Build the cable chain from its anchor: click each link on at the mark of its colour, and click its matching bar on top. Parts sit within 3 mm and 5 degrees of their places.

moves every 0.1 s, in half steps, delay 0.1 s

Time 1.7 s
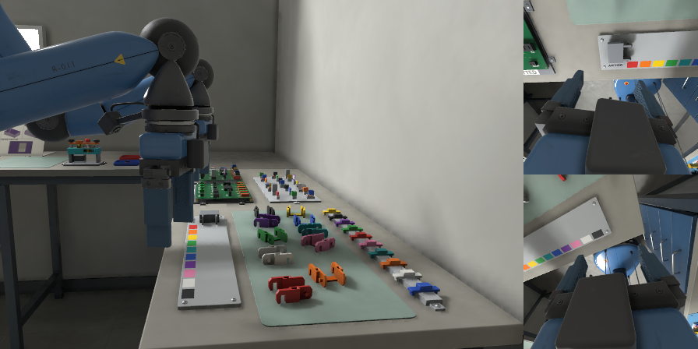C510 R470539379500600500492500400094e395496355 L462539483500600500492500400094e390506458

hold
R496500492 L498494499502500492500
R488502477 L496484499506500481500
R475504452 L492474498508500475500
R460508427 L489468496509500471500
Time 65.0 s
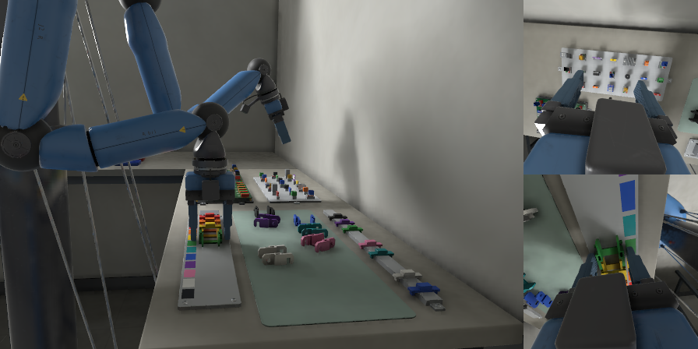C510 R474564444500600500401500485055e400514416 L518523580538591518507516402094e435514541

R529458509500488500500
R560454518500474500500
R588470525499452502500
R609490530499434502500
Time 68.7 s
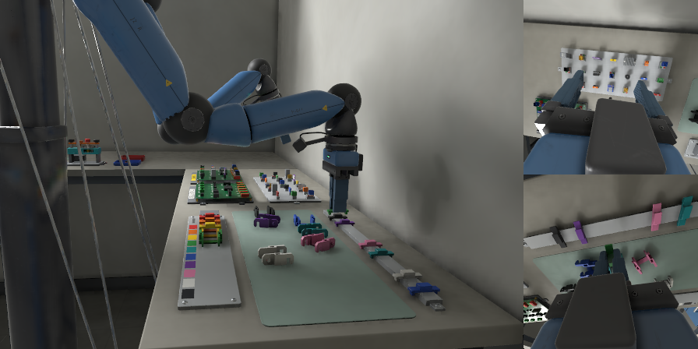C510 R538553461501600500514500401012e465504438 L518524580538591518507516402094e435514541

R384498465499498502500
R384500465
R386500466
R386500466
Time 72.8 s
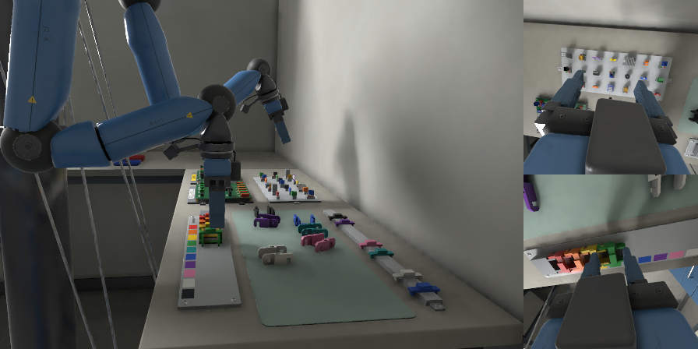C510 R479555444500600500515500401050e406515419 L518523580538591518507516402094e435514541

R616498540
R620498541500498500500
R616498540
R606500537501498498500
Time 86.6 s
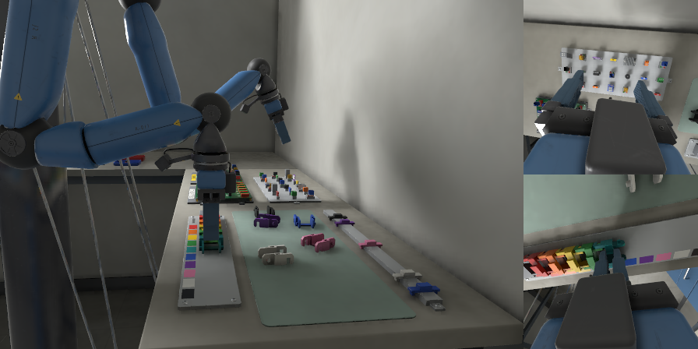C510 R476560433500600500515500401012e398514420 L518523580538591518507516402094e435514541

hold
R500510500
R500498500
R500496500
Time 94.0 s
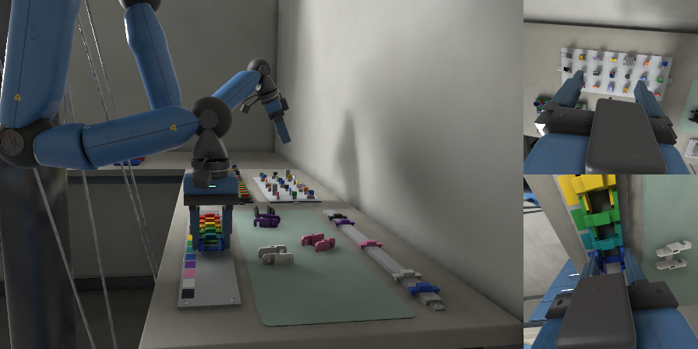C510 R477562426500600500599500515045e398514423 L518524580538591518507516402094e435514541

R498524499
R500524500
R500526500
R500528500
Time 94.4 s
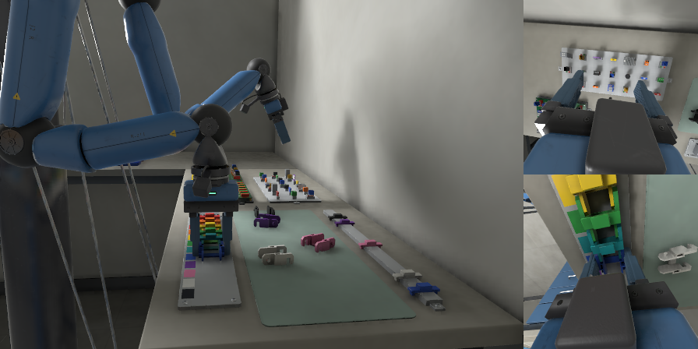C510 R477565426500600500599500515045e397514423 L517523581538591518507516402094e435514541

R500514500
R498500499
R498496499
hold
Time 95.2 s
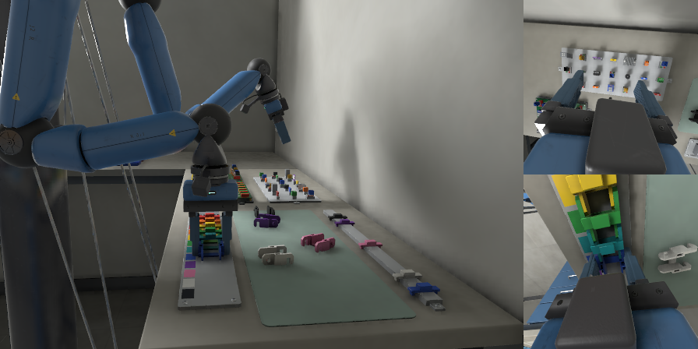C510 R477565426500600500599500515045e397514423 L518523580538591518507516402094e435514541

hold
hold
hold
R500498500
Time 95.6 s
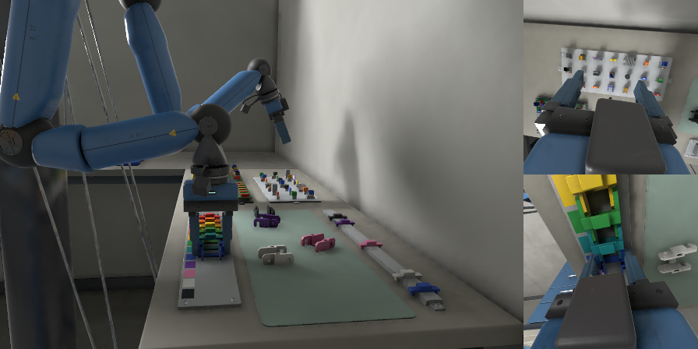C510 R477565426500600499599500515054e397514423 L518523580538591518507516402094e435514541

hold
R500494500
R500480500
R511464496500502500471
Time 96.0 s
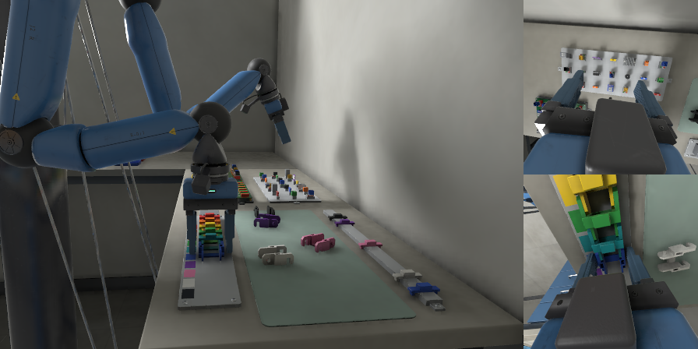C510 R476563426500600500599500515055e397514423 L518524580538591518507516402094e435514541

R534452487500510500500
R562458475500524500500
R591478465502546501500
R609494459500560500500
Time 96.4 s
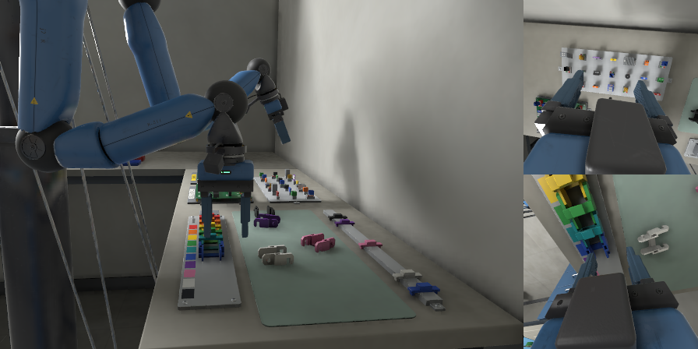C510 R489554421500600500600500495043e412516424 L518523580538591518507516402094e435514541

R614498457500566500500
R613498455500566500500
R612498457498566499500
R611500458498566499500
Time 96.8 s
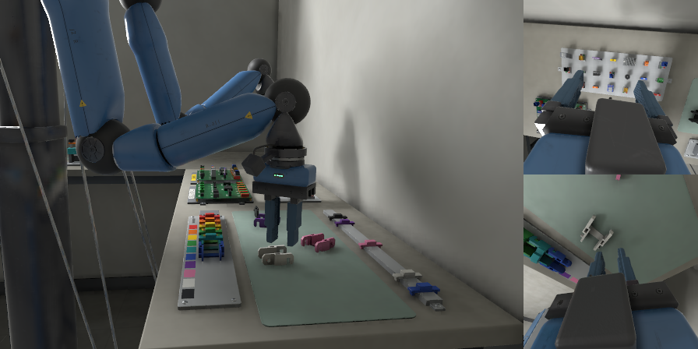C510 R512554412500600500588501452026e432516423 L518524580538591518507516402094e435514541

R612500457500566500500
R612498457501566498500
R612498457499566497500
R607500459498562499500
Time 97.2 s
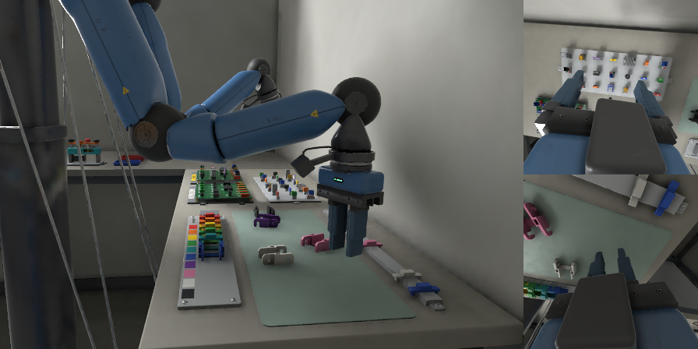C510 R536554402499600501553501415026e456509417 L518524580538591518507516402094e435514541

R595502464498554499500
R579508470499542497500
R561516477499526497500
R539522487501512498500
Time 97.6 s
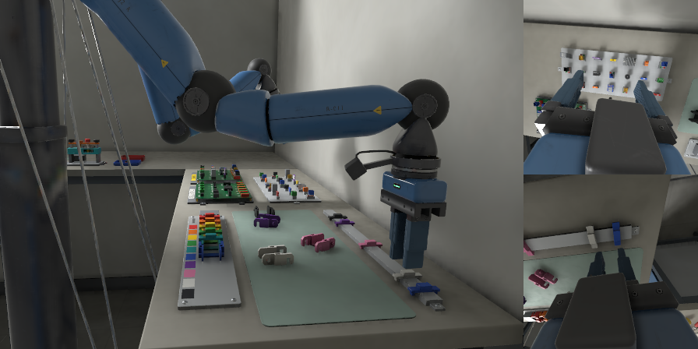C510 R556555394499600500518500402026e477496412 L518524580538591518507516402094e435514541

R518522495501504498500
R505516498
hold
hold
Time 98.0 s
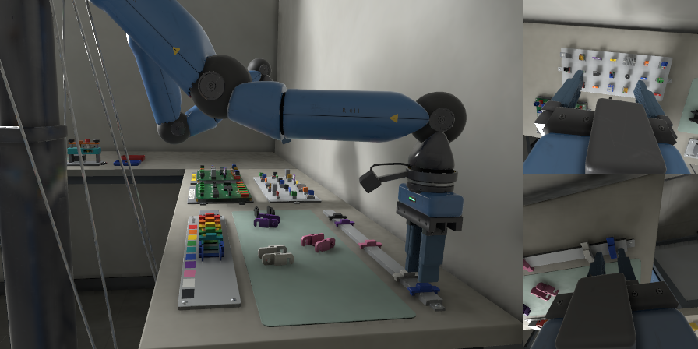C510 R560559393500600500515500401026e483490410 L518524580538591518507516402094e435514541

R499500502
hold
hold
R501500503
hold
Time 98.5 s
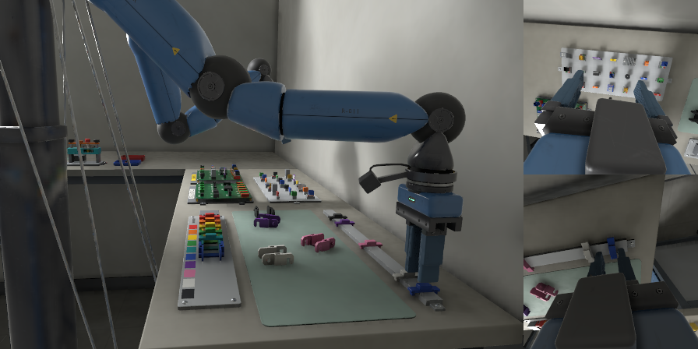C510 R560559393500600500515500401026e483490410 L518524580538591518507516402094e435514541

hold
hold
R504510495
R507520494
R506522496
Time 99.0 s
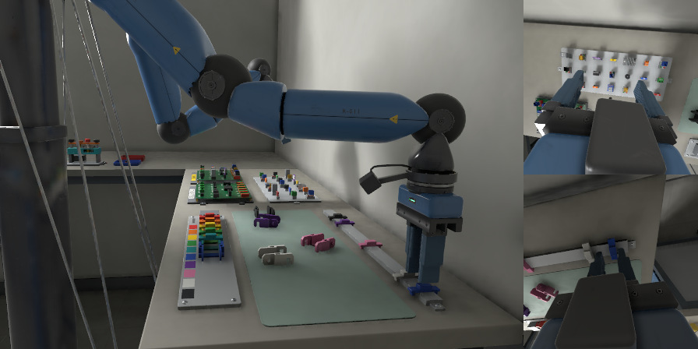C510 R561561393500600500515500401026e484489410 L518524580538591518507516402094e435514541

R503518499500498500474
hold
R498502499
hold
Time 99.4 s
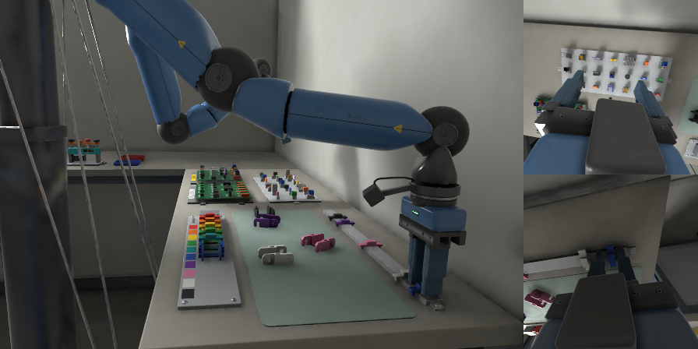C510 R562564393500600500516500401026e485487409 L518524580538591518507516402094e435514541

hold
R500500500
R500498500
R500486500
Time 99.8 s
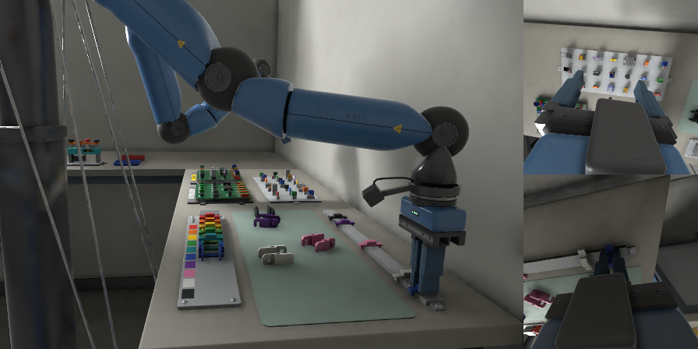C510 R562564393500600500516500401012e485487409 L518524580538591518507516402094e435514541

R497472501
R483454508
R460442515
R429458525
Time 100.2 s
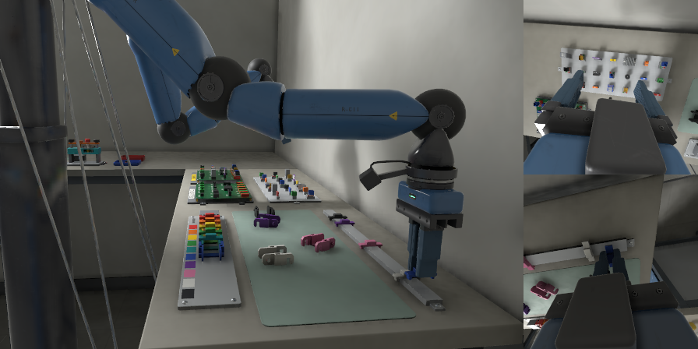C510 R559556394500600500516500401012e482491410 L518524580538591518507516402094e435514541

R405482536
R394496540
R390498540499502502500
R390500540
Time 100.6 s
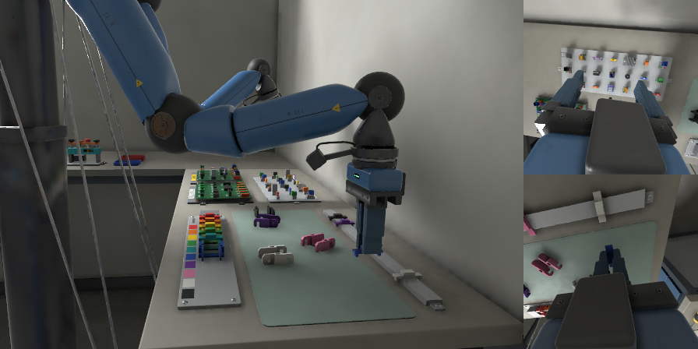C510 R539552401501600500516500401012e464505415 L518524580538591518507516402094e435514541

R390502540
R389500542
R389500542
R390500540
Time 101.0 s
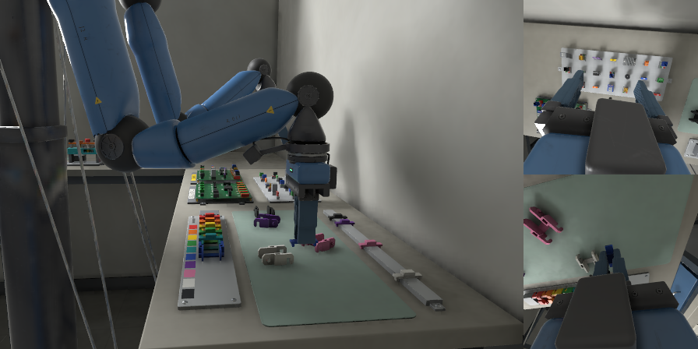C510 R514552410501600499515499401012e441514421 L518524580538591518507516402094e435514541

R392500539
R397500537
R408500533
R423502529
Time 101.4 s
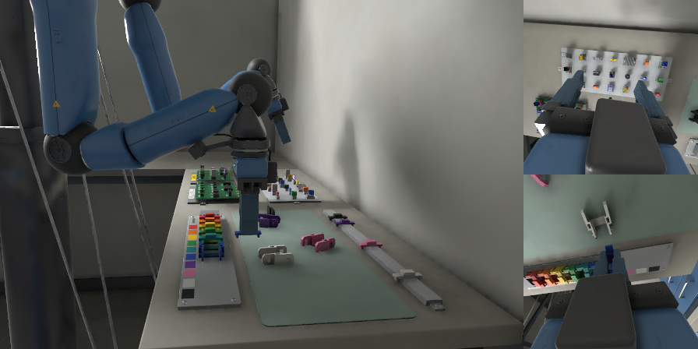C510 R491552419500600499515499401012e418517424 L518524580538591518507516402094e435514541

R434506525
R450514517
R466520511
R481520507
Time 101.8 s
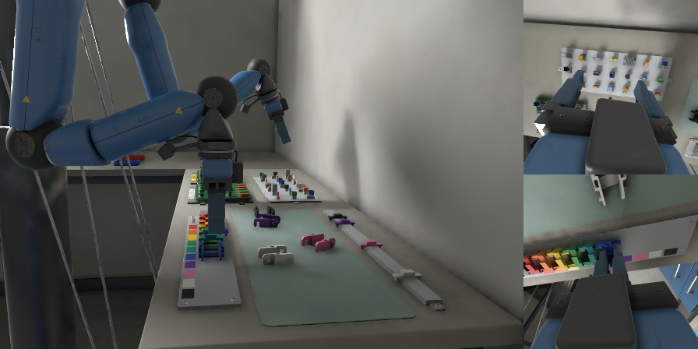C510 R478554424500600499515499401012e402515424 L518523580538591518507516402094e435514541

R492516503
R499508502
hold
hold
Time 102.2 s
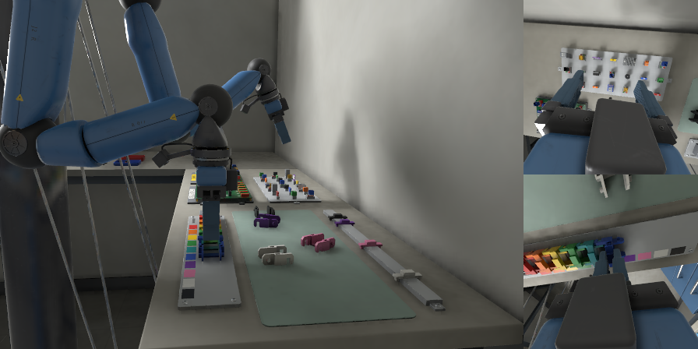C510 R477557424500600500515500401012e399514424 L518524580538591518507516402094e435514541

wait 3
R499500497
hold
hold
R500498500
hold
hold
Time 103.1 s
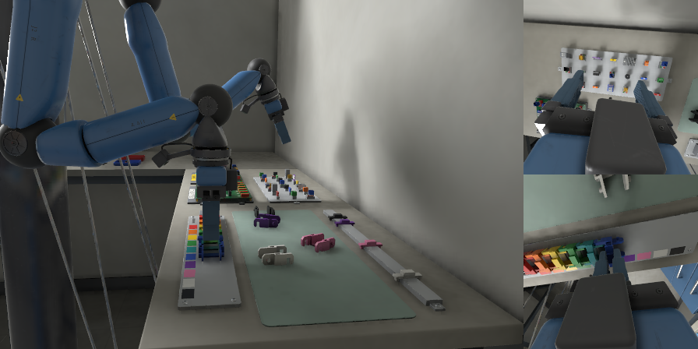C510 R477556424500600500515500401012e399514424 L518524580538591518507516402094e435514541

R502504501
R504508502
R502512501
R500514500
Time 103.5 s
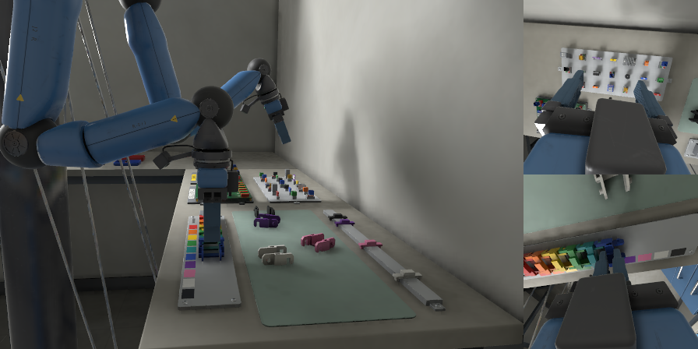C510 R477558424500600500515500401012e399514424 L518524580538591518507516402094e435514541

R498516499
R500520500
R500522500
R500522500
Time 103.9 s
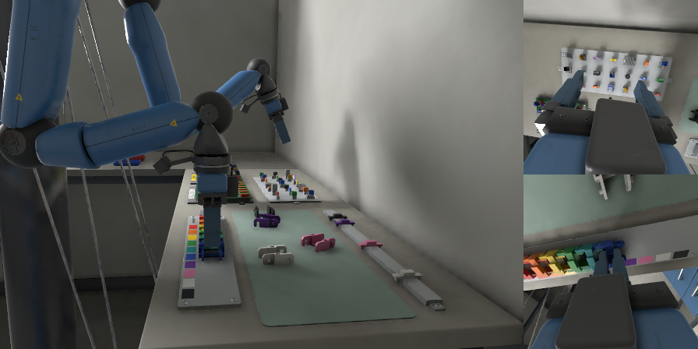C510 R477560424500600499515499401012e399514424 L517523580538591518507516402094e435514541

R500510500
R500498500
R500494500
R498494499
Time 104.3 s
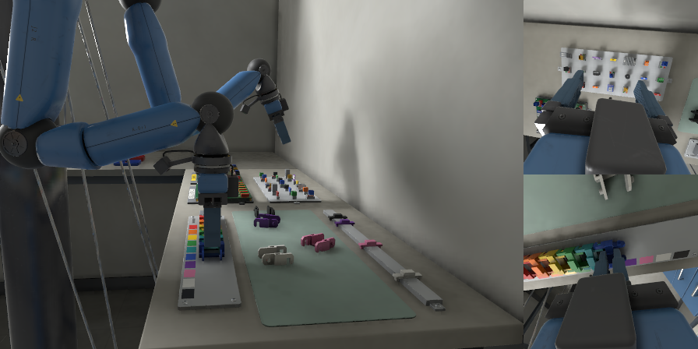C510 R477560424500600500515500401012e399514424 L518524580538591518507516402094e435514541

hold
hold
hold
R500500500
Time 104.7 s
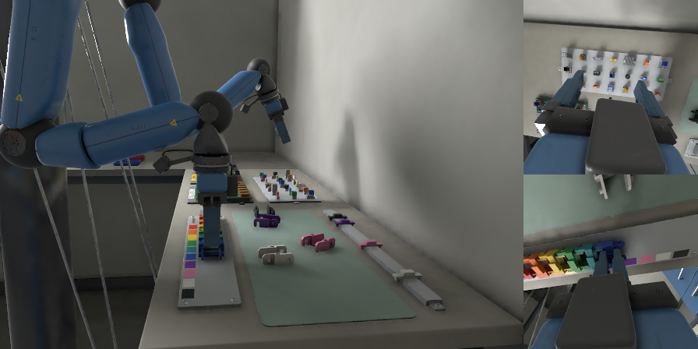C510 R477559424500600499515499401012e398514424 L518523580538591518507516402094e435514541

hold
hold
hold
R498498499500500500510
hold
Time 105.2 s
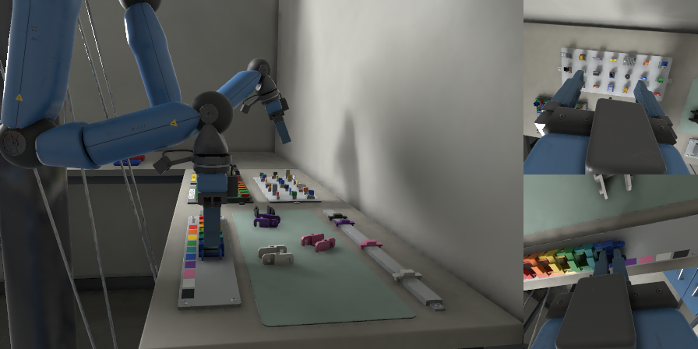C510 R477559424500600500515500401012e398514424 L518523580538591518507516402094e435514541

hold
hold
hold
R500500500
R501496503
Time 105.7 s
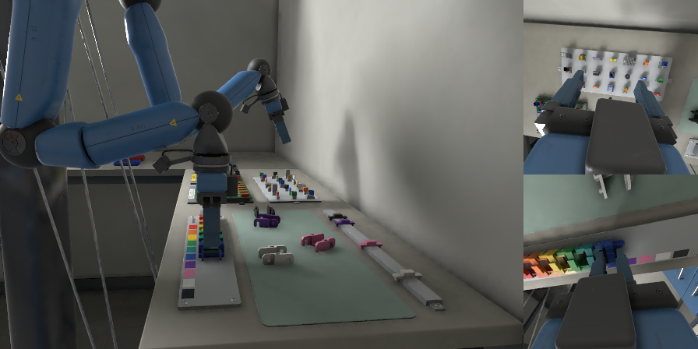C510 R477559424500600500515500401022e398514424 L518523580538591518507516402094e435514541

R503482508
R512474523500502500537
R526478554500510500500
R538484585500516500500
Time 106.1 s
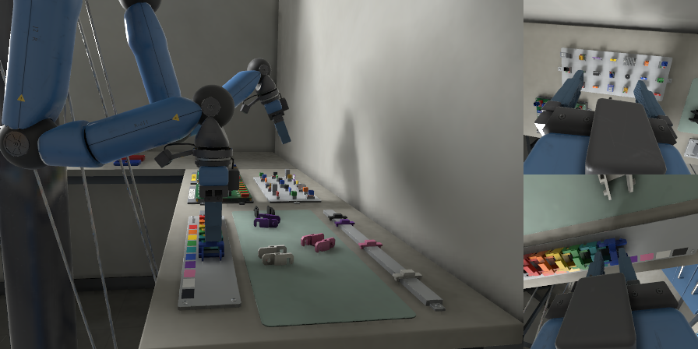C510 R478556427500600500515500401036e400514423 L518523580538591518507516402094e435514541

R545492604502520501500
R550498613502524501500
R551500615500524500500
R548500612501524498500
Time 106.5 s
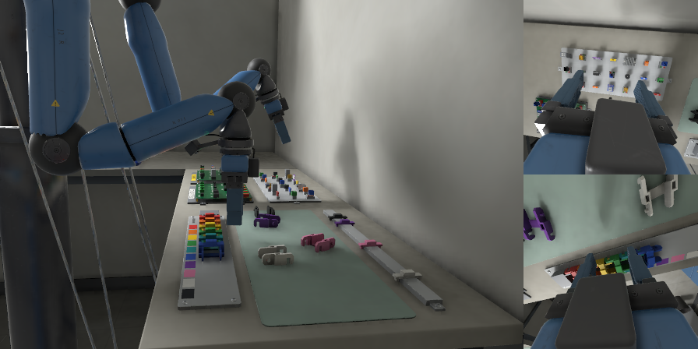C510 R488554448500600499500499400059e415516422 L518523580538591518507517402094e435514541

R545500604503522499500
R538504590502518501500
R531512571502514501500
R521518549503508499500
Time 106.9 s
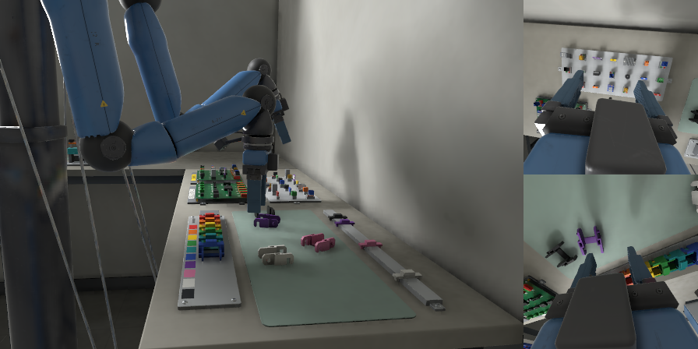C510 R498555471500600499483499401059e432516431 L518524580538591518507516402094e435514541

R513520526
R505518509
hold
hold
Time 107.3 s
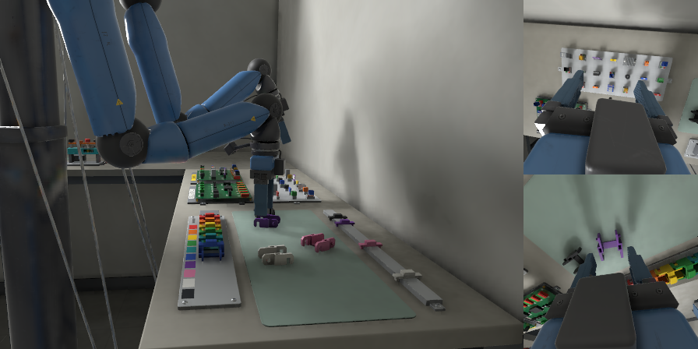C510 R501559478500600500480500402059e436515434 L518524580538591518507516402094e435514541

R500500500
hold
R500504500
R500518500
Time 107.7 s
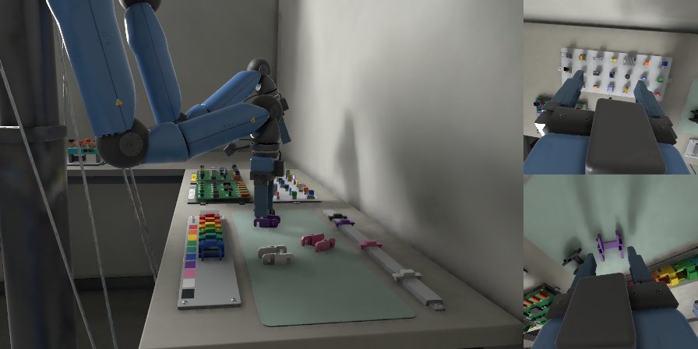C510 R501559478500600500480500402059e435515434 L518524580538591518507516402094e435514541

R501530498
R501530498
R501522498500500500460
R498510499500500500460
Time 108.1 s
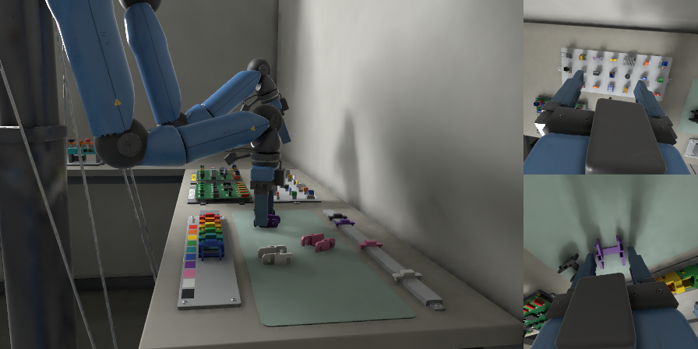C510 R501565478500600500480500402059e435515434 L518524580538591518507516402094e435514541

R500502500500500500460
hold
R500500500500500500490
R500500500500500500490
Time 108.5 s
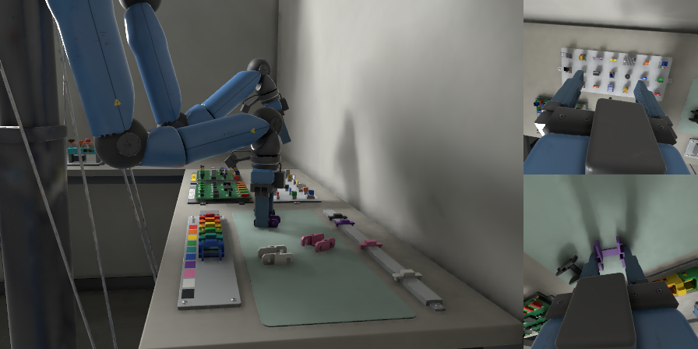C510 R501566477500600500480500402045e435515434 L518524580538591518507516402094e435514541

R500496500500500500490
R500484500
R497466497500504500500
R493444481500514500500
R483438459500526500500
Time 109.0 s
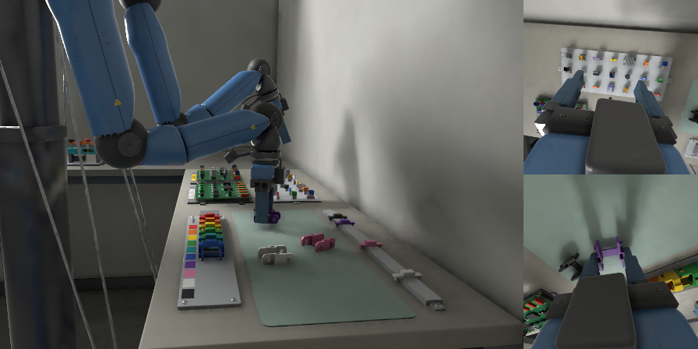C510 R501562477500600500479500402045e435515434 L518524580538591518507516402094e435514541

R472456426500546500500
R462480399500564500500
R458494389499570502500
R457498388497570501500
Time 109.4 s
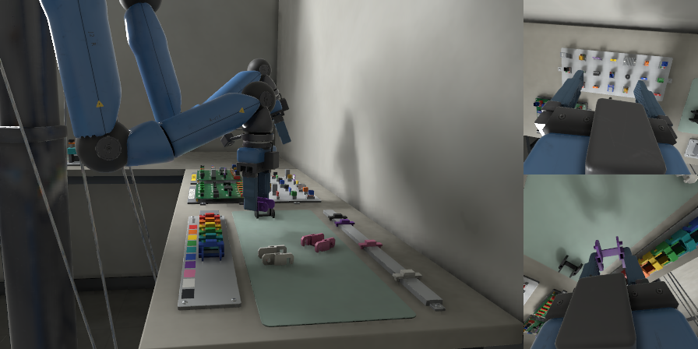C510 R496552462500600501448501415045e427516427 L518524580538591518507516402094e435514541

R458498389497570501500
R459500393498570499500
R462500401498564499500
R466500410497556501500
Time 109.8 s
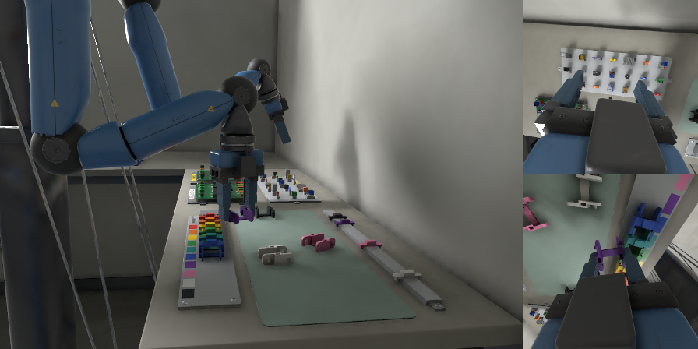C510 R486552438500600501412500453045e411516422 L518524580538591518507516402094e435514541

R472502421499542502500
R476508436500526500500
R483518455498514499500
R487524470
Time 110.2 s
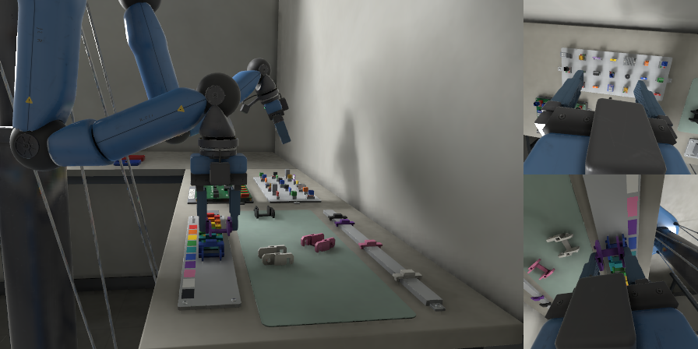C510 R480552421500600501401500483045e403515425 L518523580538591518507516402094e435514541

R494520484
R498514495
hold
hold
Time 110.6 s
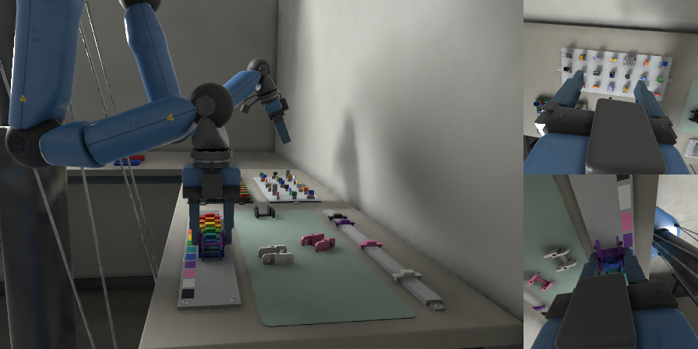C510 R478557417500600500401500485045e400514426 L518524580538591518507516402094e435514541

hold
R500508500500498500500
R500518500
R500522500
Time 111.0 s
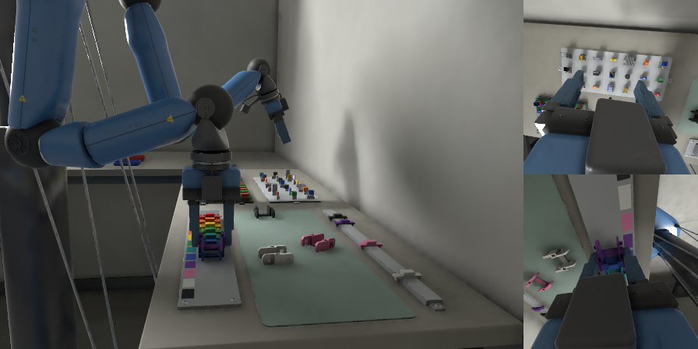C510 R478558417500600500401500485045e400514426 L518524580538591518507516402094e435514541

R500524500
R500524500
R500522500
R500522500
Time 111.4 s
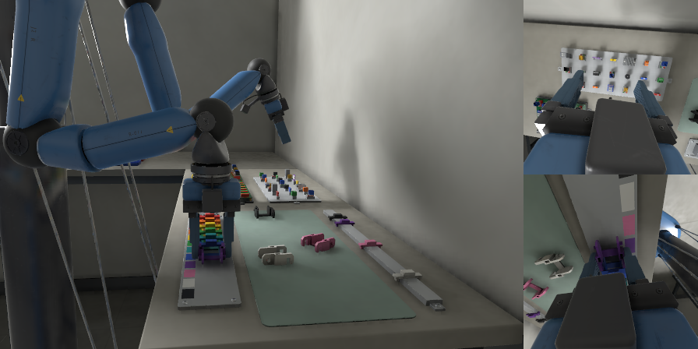C510 R478563417500600500401500484045e399514426 L518524580538591518507516402094e435514541

R500524500
R500528500
hold
R500514500
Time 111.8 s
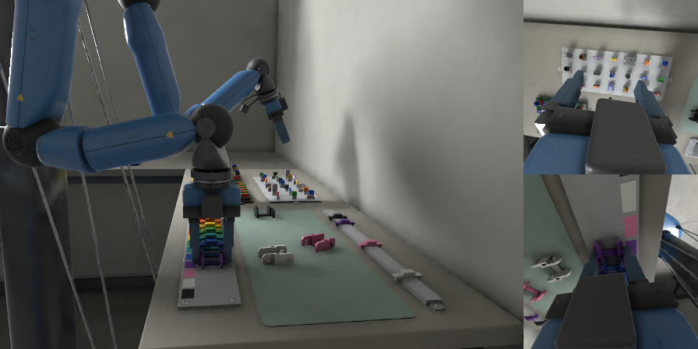C510 R478565417500600500401500484046e400514426 L517523581538591518507516402094e435514541

R500498500
R500496500
hold
hold
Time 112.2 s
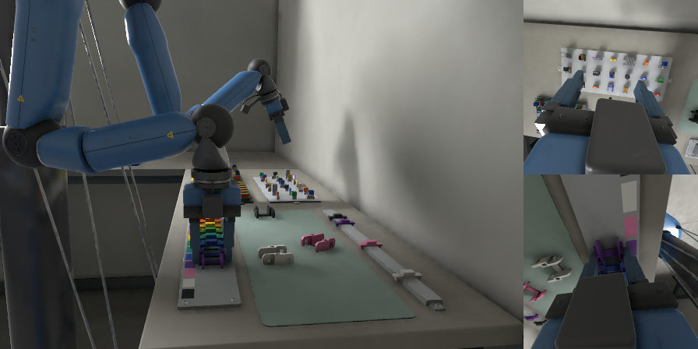C510 R478565417500600500401500484045e399514426 L518524580538591518507516402094e435514541

R498496499500500500510
hold
hold
hold
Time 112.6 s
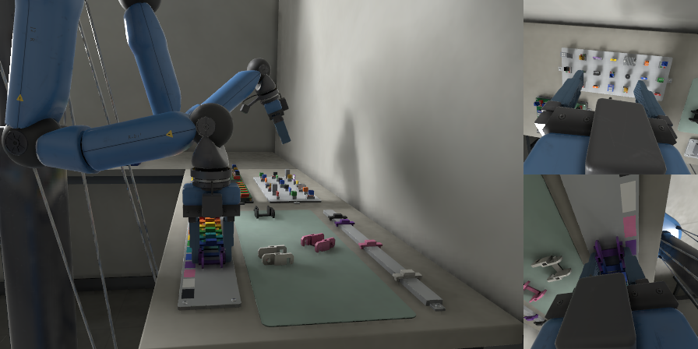C510 R478564417500600499401500484045e399514426 L518523580538591518507516402094e435514541

R500496500
R500484500
R503470503500500500471
R522458519500492500500
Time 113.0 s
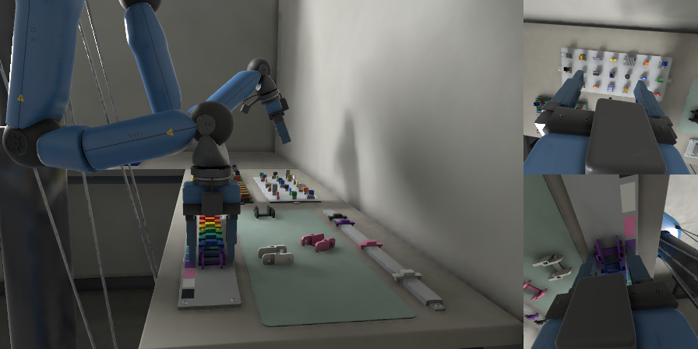C510 R478563417500600500401500484055e399514426 L518523580538591518507516402094e435514541

R544452538500482500500
R568468558500464500500
R585490574502444501500
R592500582502436501500
